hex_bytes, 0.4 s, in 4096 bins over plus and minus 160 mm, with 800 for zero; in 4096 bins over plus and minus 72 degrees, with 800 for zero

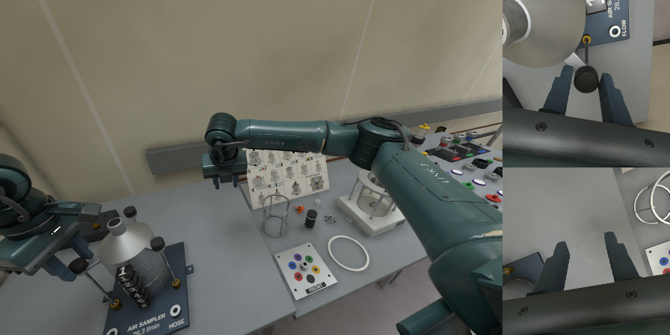R -74 351 433, -7 94 34, 98 1 18, 42. L -339 360 196, 0 100 1, -8 1 -100, 32. Base. Camera 574, 0 56 83, 100 0 0

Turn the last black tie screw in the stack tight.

8008008008008008009D98017FE7FC802801275B6A800800800
